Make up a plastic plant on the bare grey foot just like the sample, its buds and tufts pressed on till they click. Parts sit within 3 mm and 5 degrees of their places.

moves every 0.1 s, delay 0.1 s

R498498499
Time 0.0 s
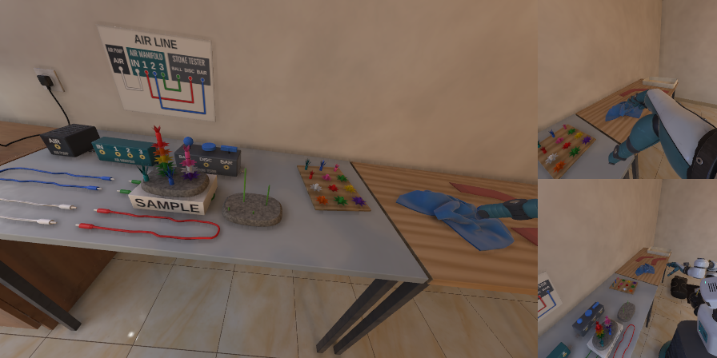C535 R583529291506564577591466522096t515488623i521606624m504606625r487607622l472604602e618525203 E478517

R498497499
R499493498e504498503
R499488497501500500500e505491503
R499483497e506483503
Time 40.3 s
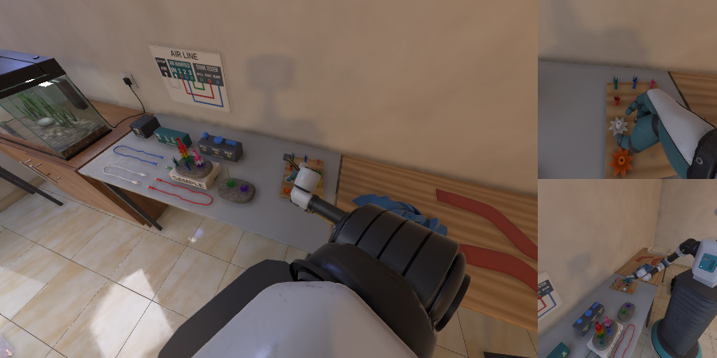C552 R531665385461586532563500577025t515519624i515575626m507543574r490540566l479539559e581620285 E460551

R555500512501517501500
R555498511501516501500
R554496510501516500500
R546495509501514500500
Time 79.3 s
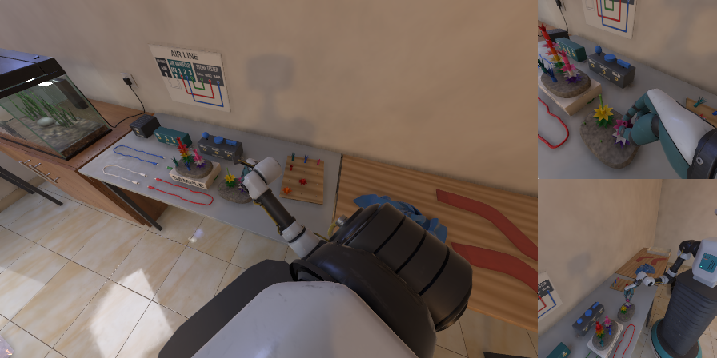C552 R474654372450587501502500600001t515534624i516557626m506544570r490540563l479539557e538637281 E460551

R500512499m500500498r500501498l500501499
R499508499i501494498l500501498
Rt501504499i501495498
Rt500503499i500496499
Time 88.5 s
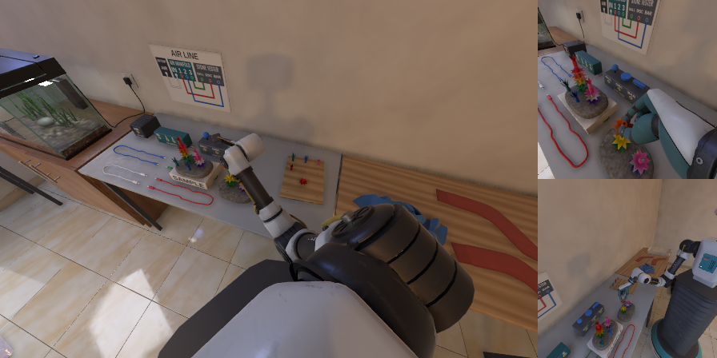C552 R458638379451587497492500600002t515534625i516557626m507544571r490541564l478540557e520633293 E460551

R501505499m500500501
R500505499
R500507499
R499511499
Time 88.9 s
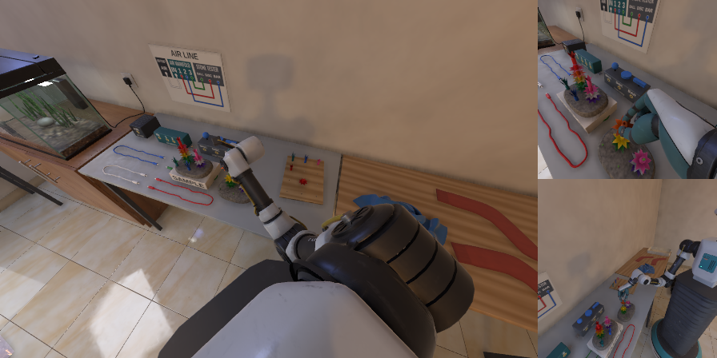C552 R458641379451587497493500600002t515534625i516557626m507544572r490541564l479539558e520633292 E460551

R500517498l500500501
R500524498
R500529499
R499522499
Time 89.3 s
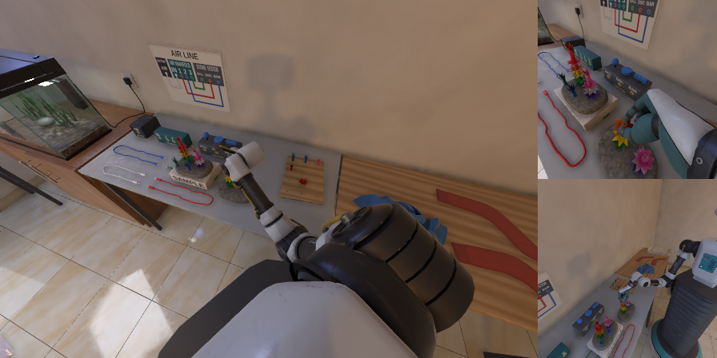C552 R458648379451587497492500600002t515534625i516557626m507544573r490541564l479539559e521634290 E460551

R500513499
hold
hold
hold
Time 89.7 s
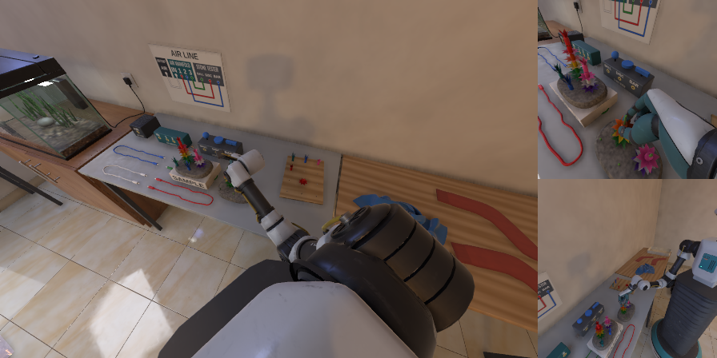C552 R458654379450587497492500600002t515534625i516557626m507544573r490541564l479539559e522635288 E460551

hold
hold
R500498498
hold
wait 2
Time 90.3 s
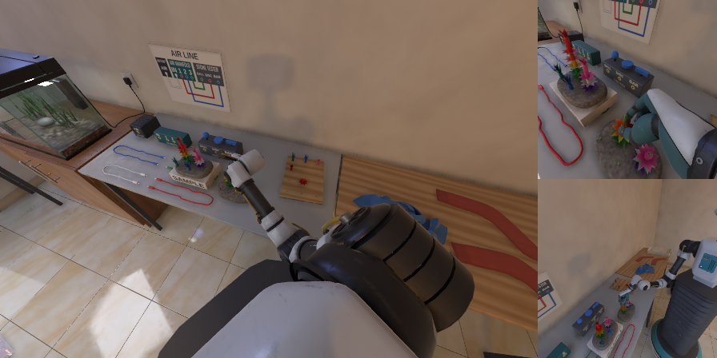C552 R458654379451587497493500600002t515534625i516557626m507544573r490541564l479539559e522635288 E460551

R499498498500499500500t500501500i500499500
R499498499500498500500t501500500i500499500
Rt500498500i500502500
Rt500495500i500504500
Rt500490499i499512499
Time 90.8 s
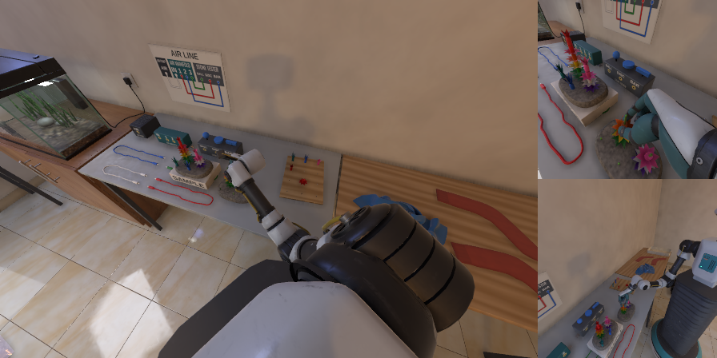C552 R458654379451587496491500600003t515533625i516558626m507544573r490541564l479539559e522635289 E460551

Rt500493499m500500501r500500501
Ri499507499
Rt500501500i500501500l500500501
R502496499t500493500i500507500r500500501
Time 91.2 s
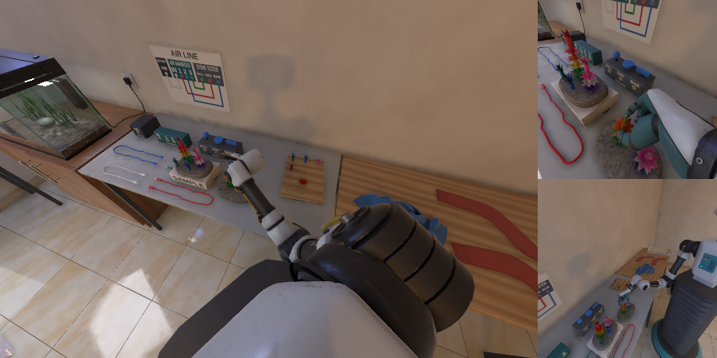C552 R458654379451587496491500600016t515525624i515568625m507544573r491541565l479539559e522635289 E460551

R505491499t500493500
R516487499500504500500t500494500m499500501
R531486500500510500500
R546491500500515500500
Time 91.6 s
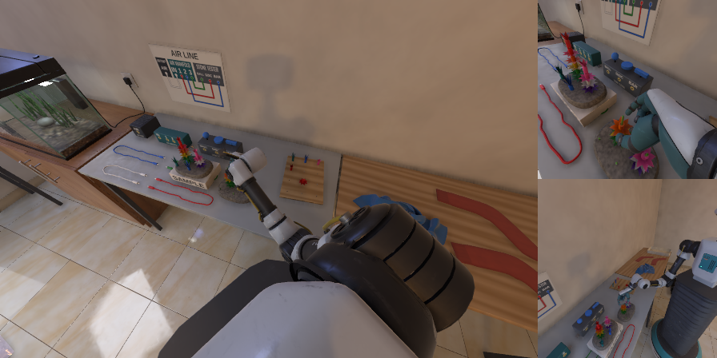C552 R461652379451587496492500600025t515519624i515575625m506544574r491541566l479539560e525635289 E460551

R557498499500518500500
R561503498500518500500
R561506498500518500500
R560508498500518500500
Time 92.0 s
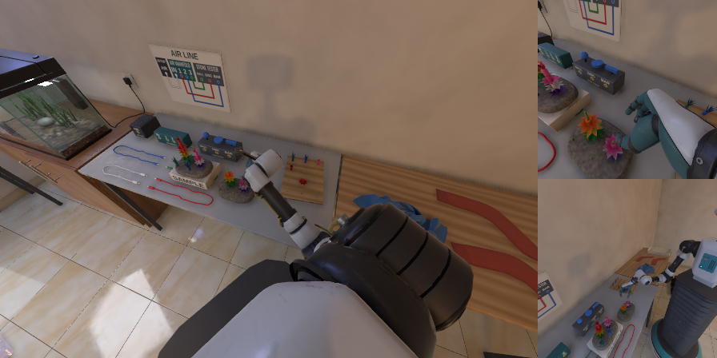C552 R481651380451587507514500599026t515518624i515575625m506544574r491541566l479539560e542635287 E460551

R561510498500519500500
R560510498500519500500
R560511498500519500500
R559512498500519500500
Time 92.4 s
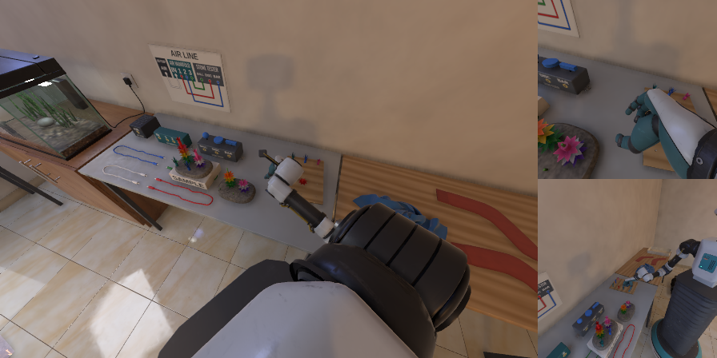C552 R505655380454587519538500592026t515518624i515575625m506544574r491541566l479539560e566629284 E460551

R560512499500519500500
R560512499500519500500
R560512499500519500500
R553512499500518500500
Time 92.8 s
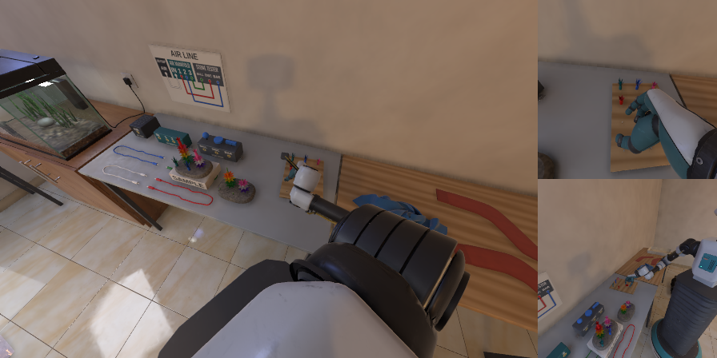C552 R528659380460586530560500580026t515518624i515576625m506544574r491541566l479539560e587615285 E460551

R542511500500516500500
R527509501500512500500
R513506501500508499500
R503503501
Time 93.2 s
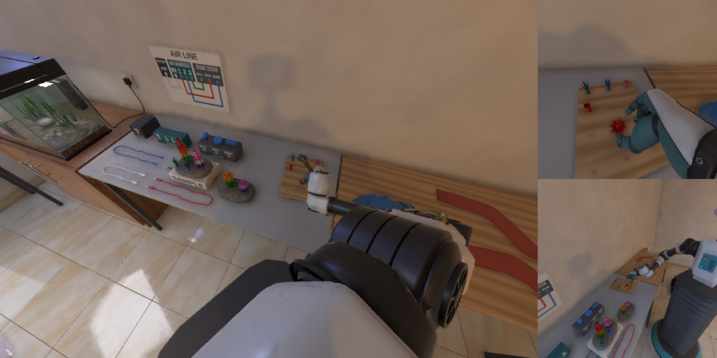C552 R545664380466586538575500566026t515518624i515576625m506544574r491541566l479539560e595604287 E460551

hold
hold
R499499500
hold
hold
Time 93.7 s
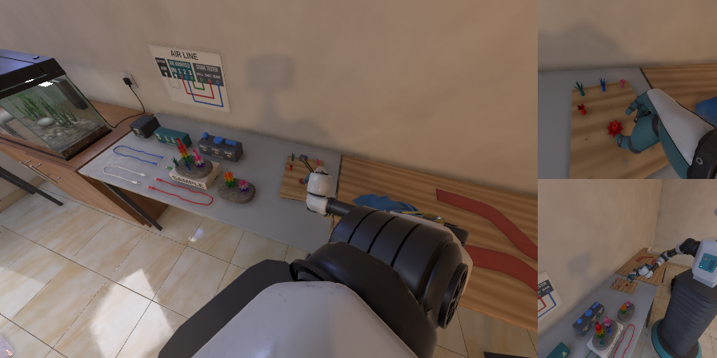C552 R547665380468586539577500563026t515518624i515576625m506544574r491541566l479539560e594606286 E460551

hold
hold
R498499501
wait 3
R495509506t500508500i500493500
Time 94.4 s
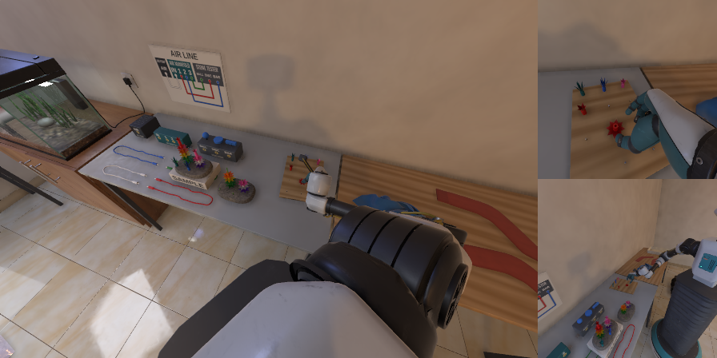C552 R547665381468587539577500563026t515518624i515576625m506544574r491541566l479539560e594607286 E460551

R491519512t500513500i500488500
R490523512t500512500i500488500
R493517507500500500500t500511500i500488500
R496509502t500501499i500497499m500500499
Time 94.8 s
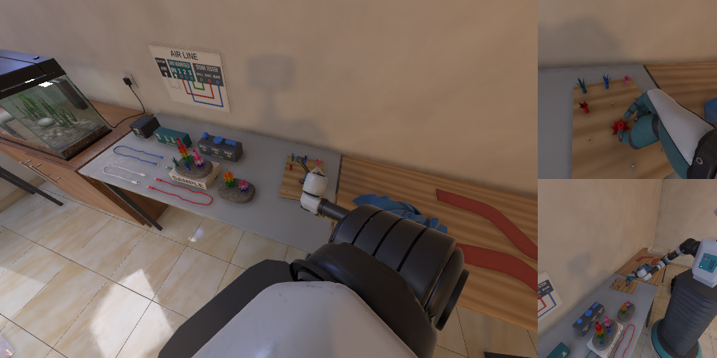C552 R545671384468587539577500563011t515529624i515566626m506544574r491541566l479539560e585616284 E460551

Rt501504499i501495499m500500497r499500498l500500498
Rt500499500i500498500m501500500r499500500l501500500
Rt501504499i501495499m500499499r500500499l500500499
Rm500500498r500500498l500501498
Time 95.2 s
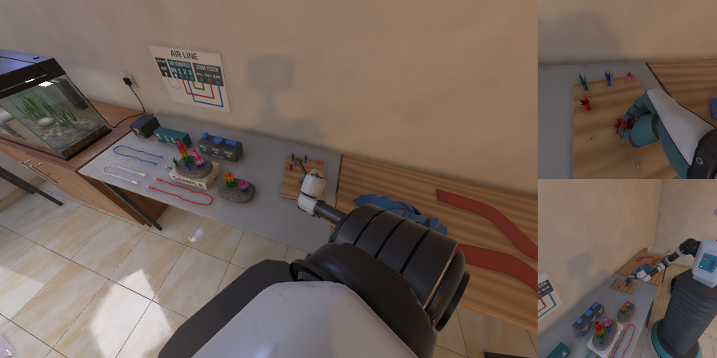C552 R544674384468586539577500563003t515533624i516559625m506544573r490541565l479539559e583619283 E460551

Rt500504499m500500497r500500497l500500497
Rm500500497r500500497l501500497
Rm500500497r500500497l501501498
Rm500500497r500501498
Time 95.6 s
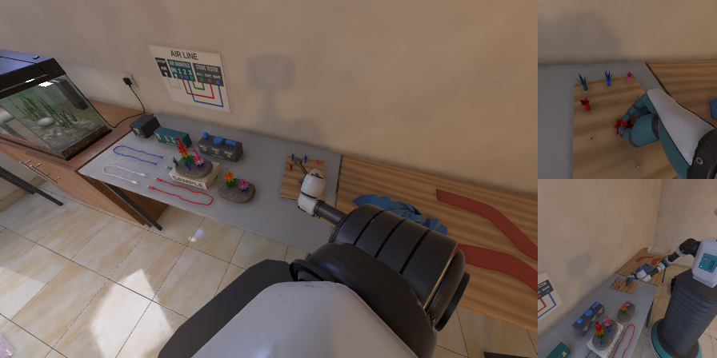C552 R544674384468586539577500563001t515534623i516557625m506544570r490541562l479539556e583619283 E460551

Rr500501498l500501499
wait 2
R499494500
R499489500
R499482500
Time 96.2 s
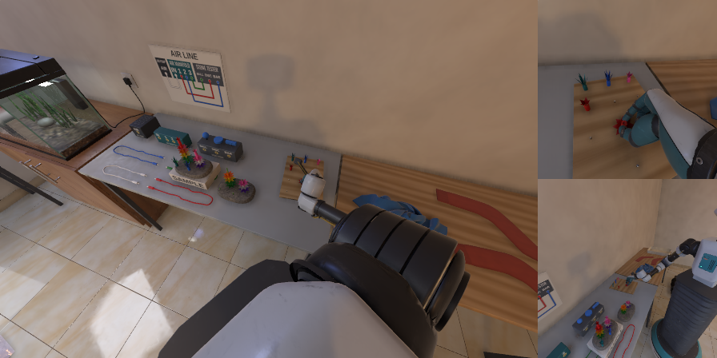C552 R544673384468586539577500563001t515534624i516557625m506544568r490541560l479541555e583619283 E460551

R497478500500499500500
R485476500500494500500
R471476499500489500500
R457476498500485500500
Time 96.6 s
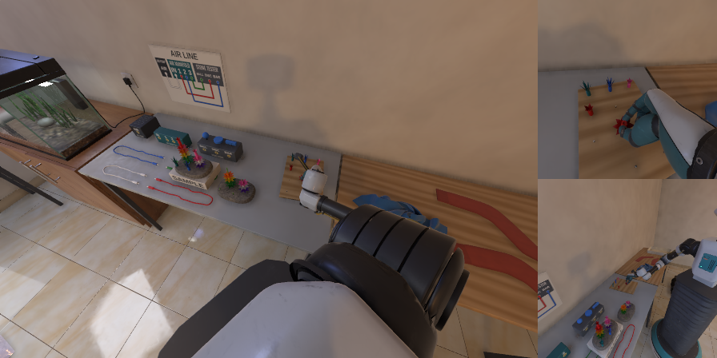C552 R542666384467586538576500565001t515534624i516557625m506544568r490541560l479541555e587614286 E460551

R449476498500484500500
R445477498500483500500
R445477499500483500500
R444477499500483500500
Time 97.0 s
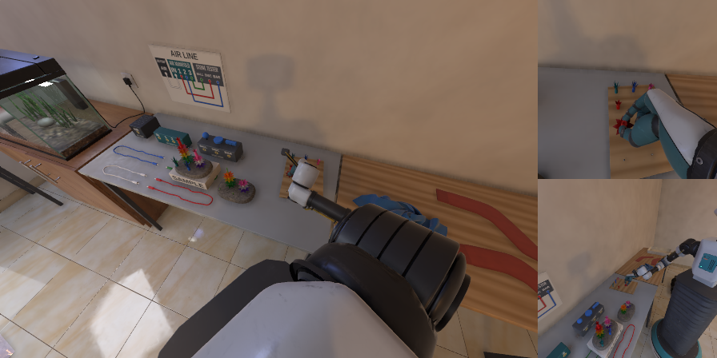C552 R524658383460586531561500579001t515534624i516557625m506544568r490541560l479541555e580620287 E460551

R444476498500483500500t502503500
R444477498500483500500
R445477498500483500500
R444478498500483500500
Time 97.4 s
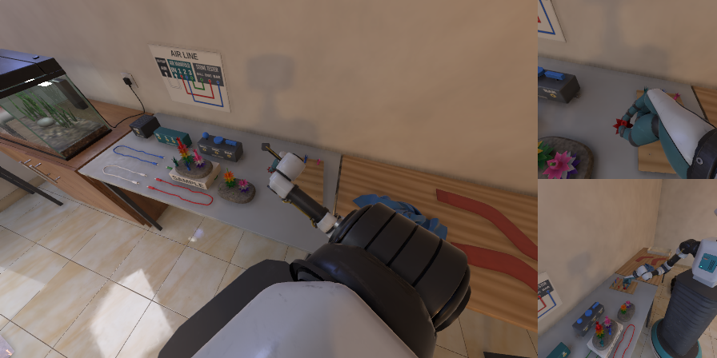C552 R503649383454587521542500591001t516534624i516557625m506544568r490541560l479541555e563629288 E460551

R444478498500483500500
R444478498500483500500
R445478498500484500500
R452481498500486500500
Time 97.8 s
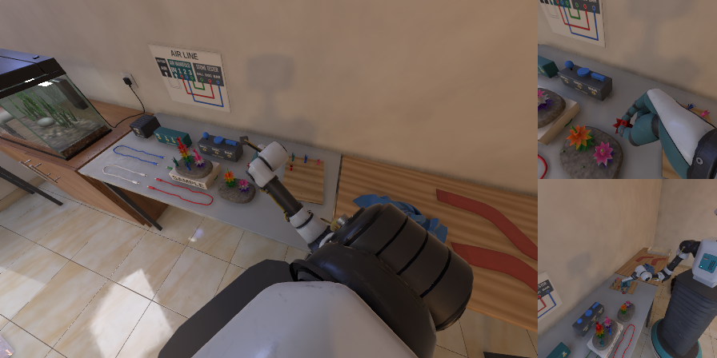C552 R482641382451587510520500598001t516534624i516557625m506544568r490541560l479541555e541634291 E460551

R462485497500488500500t499503499
R477491498501491500500
R488496498501495500500
hold
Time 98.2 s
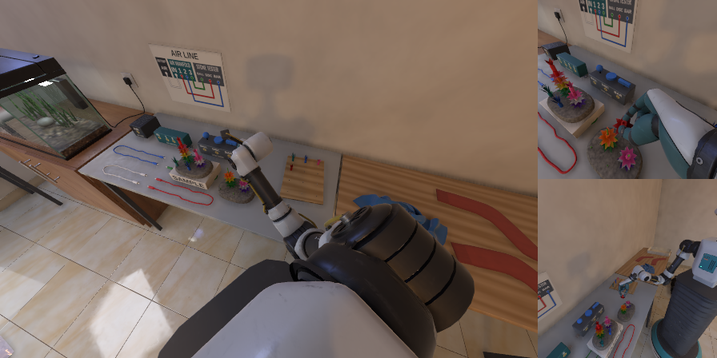C552 R467636381450587502504500600001t516534624i516557625m506544568r490541560l479541555e526633294 E460551

R499498498500499501500
hold
R500498499
hold
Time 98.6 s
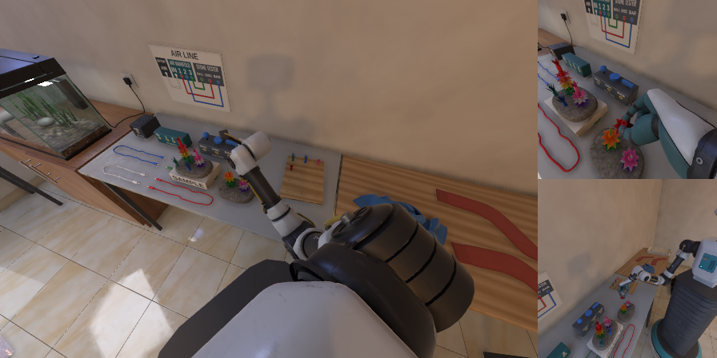C552 R466636381450586501501500600001t515534624i516557625m506544568r490541560l479541555e526633294 E460551

hold
hold
R500498498
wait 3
R490500495t501504499
R481502493
R478503492
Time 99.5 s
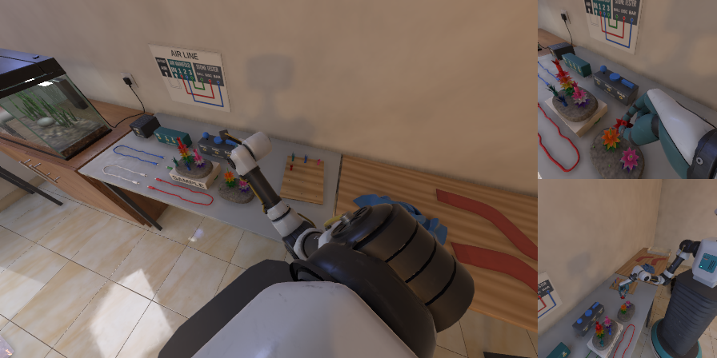C552 R465636380450586501501500600001t515534624i516557625m506544568r490541560l479541555e525633294 E460551

R484503494
R492504497
R498505498
R500505499
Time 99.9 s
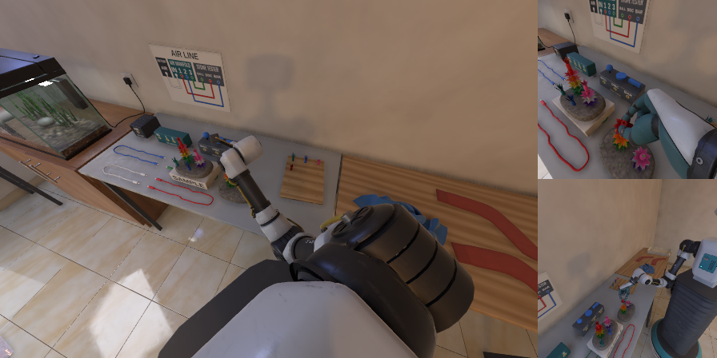C552 R459638378450586501501500600001t516535624i516558625m506544568r490541560l479541555e518633291 E460551

R500505499
R499505499
R500506498
R500507498
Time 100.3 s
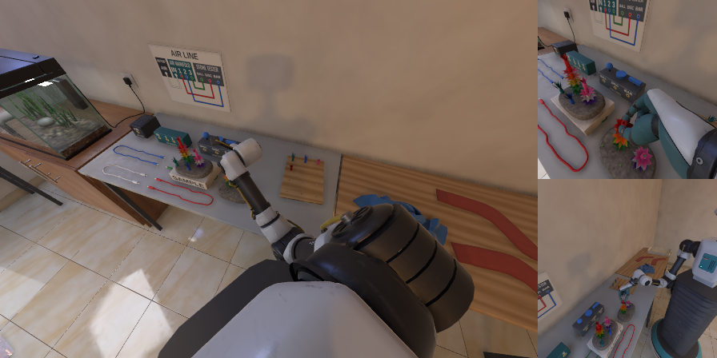C552 R458640379450586501501500600001t516535624i516558625m506544568r490541560l479541555e518634289 E460551

R500509499
R500512499
R500514499
R500511498
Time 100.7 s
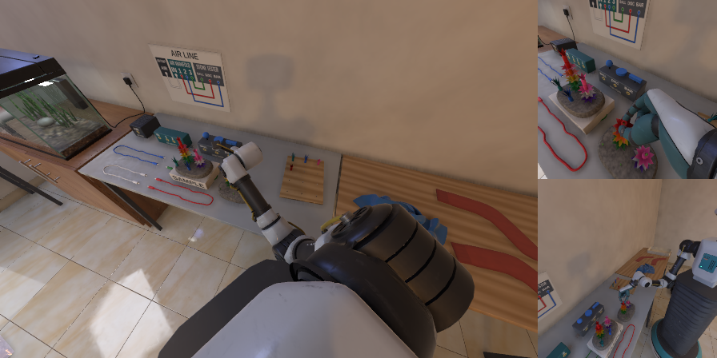C552 R459645379450586501501500600001t516535624i516558625m506544568r490541560l479541555e519634288 E460551

R499507498
R499503498
hold
R500499499
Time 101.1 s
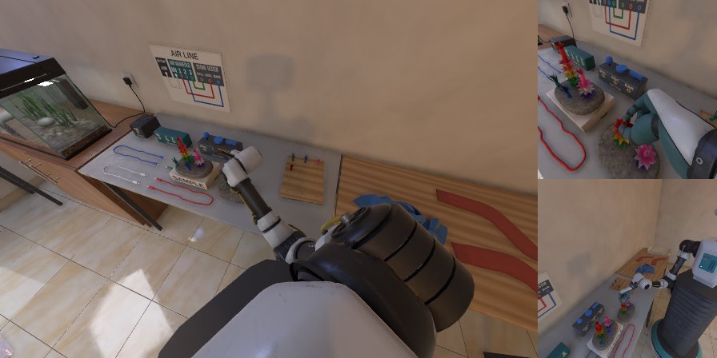C552 R459648378450586501501500600001t516535624i516558625m506544568r490541560l479541555e519635287 E460551

hold
hold
R500498499500499500500t500501500i500498500
R500498499500498500500t500501500i500501500
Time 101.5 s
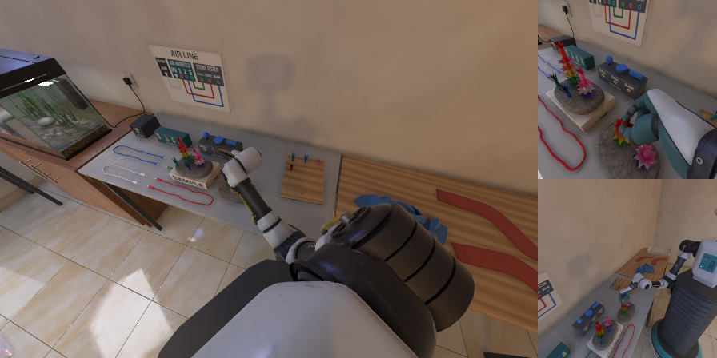C552 R459649378450586501501500600001t516535624i516558625m506544568r490541560l479541555e520635287 E460551

Rt500498500i500502500
Rt500496500i500504500
Rt500491500i499508500m500500502r500500502l500500501
Rm500499503r500499503l500500502
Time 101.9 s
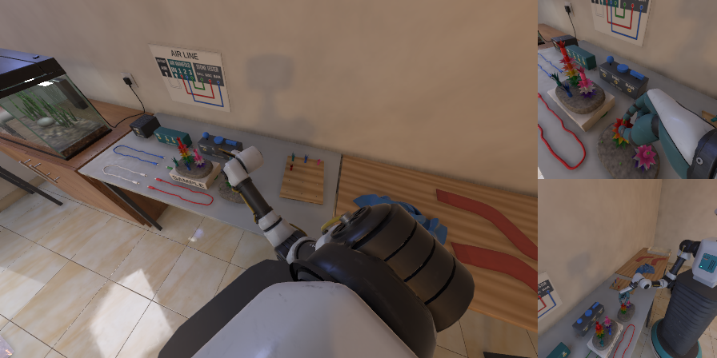C552 R459648378450586500499500600004t516533624i516560625m506544568r490541560l479541555e520635287 E460551

Rm500500505r500498503
R500497499t499495500i499505500m500499503r500499503l500500502
R502493499t500492500i500508500m500500502
R507489499i500507500m500500502r500500502l500500502
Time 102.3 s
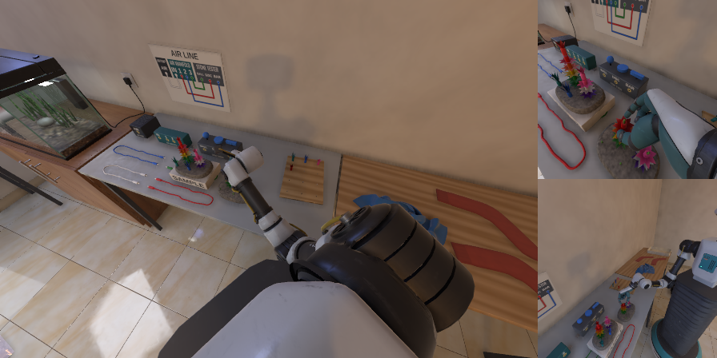C552 R459648378450586500499500600015t515525624i515568625m506543572r490540563l478540557e520635288 E460551

R521489504500504500500r500500502
R535492509500507500500t500498500l500499501
R547496514500510500500l501499501
R553500515500510500500
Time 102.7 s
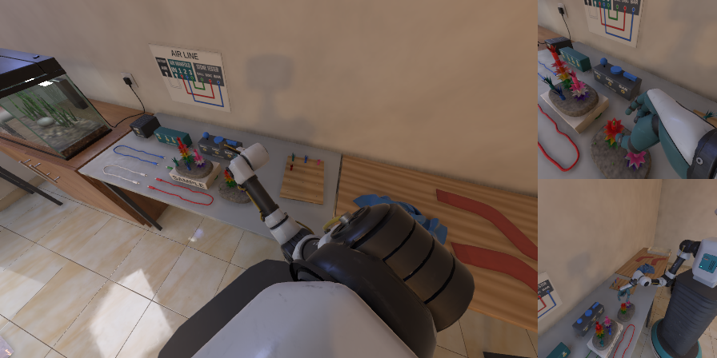C552 R466645380450586502504500600025t515519624i515575625m506543574r490540566l478540559e527635290 E460551

R556503515500509500500
R557504514500509500500
R556503514500509501500
R556503513501509501500
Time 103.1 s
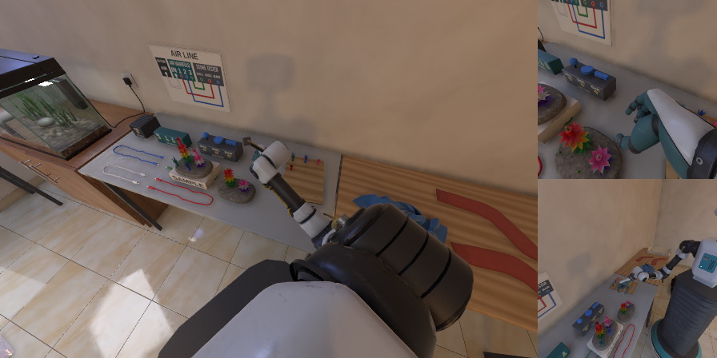C552 R487647387450586508517500599026t515518624i515575625m506543574r490540566l479539559e550631294 E460551

R556503514501509500500
R556504515500510500500
R556505517500511500500
R555507518500511500500
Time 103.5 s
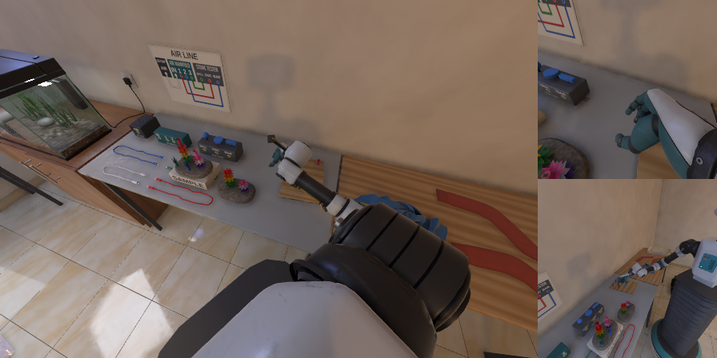C552 R509648393451586515529500596026t515518624i515575625m506543574r490540566l479539559e575618298 E460551

R554510519500511500500
R552511520500510500500
R552513520501510500500
R553513519501510500500
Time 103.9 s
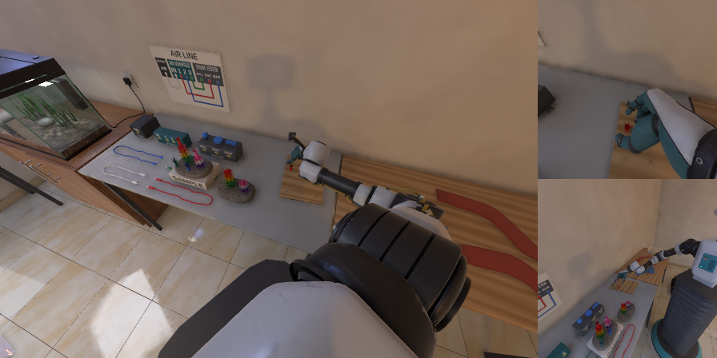C552 R530652400453586521542500591026t515518624i515575625m506543574r490540566l479539559e589603301 E460551

R553515517500509500500
R554515516500508500500
R554516513500506500500
R553515509501505500500
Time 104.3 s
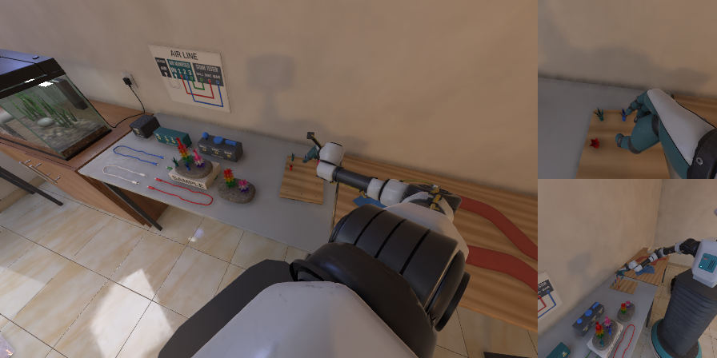C552 R551658408455585527552500585026t515518624i515575625m506543574r490540566l479539559e593596302 E460551

R547514505501504500500
R537511503501504500500
R523508501
R510505500500502499500
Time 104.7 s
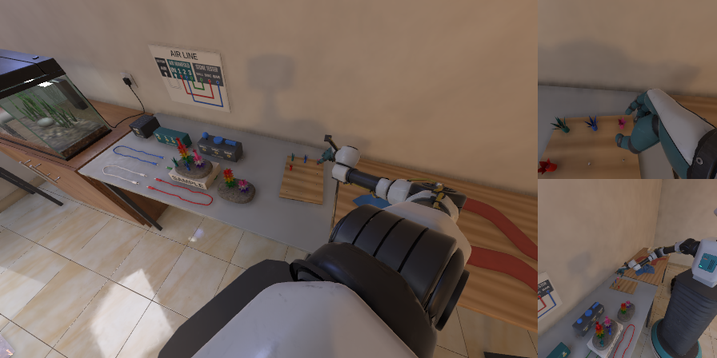C552 R569665411456585530557500582026t515518624i515575625m506543574r490540566l479539559e593595302 E460551

R502502499
hold
hold
hold
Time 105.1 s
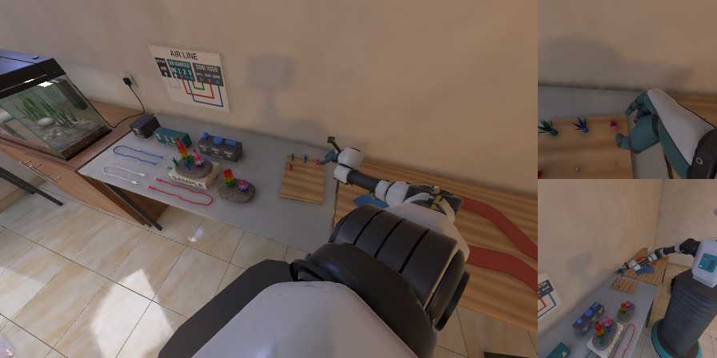C552 R572666411457585531559500581026t515518624i515575625m506543574r490540566l479539559e593597301 E460551

hold
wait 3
R493509505t500512500i500489500
R487520510
R484524510t500511500i500489500
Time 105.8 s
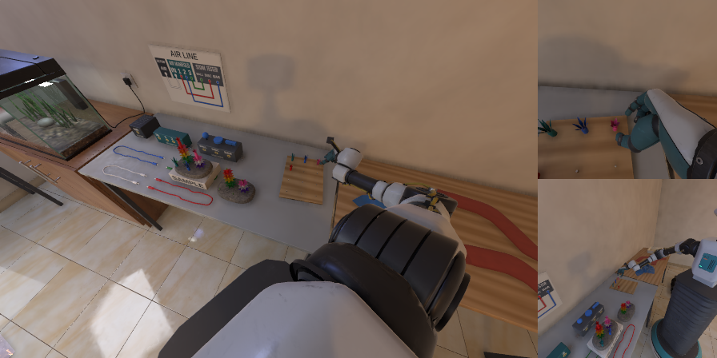C552 R571669413458585531559500581018t515524624i515570625m506543574r490540566l479539559e591599302 E460551

R488518506t500510500i501490500
R494509502t500501499i500497499r500500499
Rt500501500i500497500r500501500
Ri500499500
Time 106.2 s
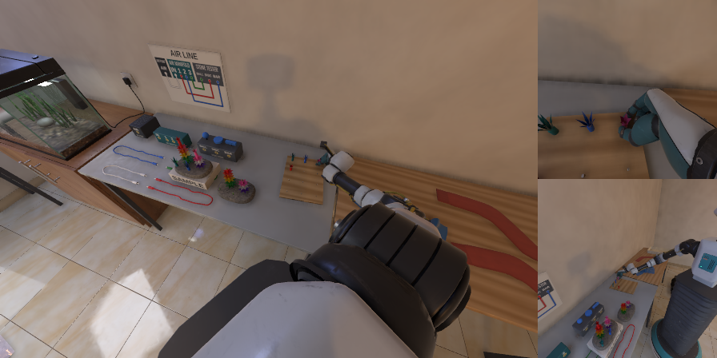C552 R568675415457585531558500581004t515533624i516560625m506543574r490540566l479539559e581610302 E460551

Rt500504499i500495499m500500498r500500498l500500499
Rt500504500i500498500m500501500r499500500l500499500
Rt500502500i500498500
Rt500503499i500497499m500500498r500500498l500500498
